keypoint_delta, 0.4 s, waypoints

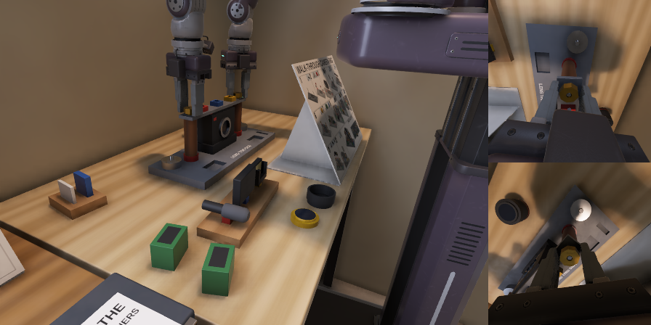R -12 179 930, 0 100 0, 91 0 41, 36. L -120 178 715, 0 100 4, -83 -2 56, 36. Base. Camera 331, 2 40 92, 100 -5 0

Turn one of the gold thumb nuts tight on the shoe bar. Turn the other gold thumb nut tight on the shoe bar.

R500500500521500491479500510 L500501501504501479499499519 B500500500
